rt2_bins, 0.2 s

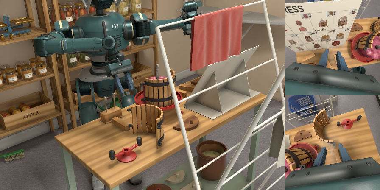R 553 9 213, 44 17 -88, 37 -93 0, 40. L 328 448 284, 42 4 -91, 7 -100 0, 26. Base. Camera 1794 -238 768, -88 23 -42, 27 96 -5

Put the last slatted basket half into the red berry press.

0 148 157 122 129 127 131 162 128 128 128 128 128 128 195 128 128 128
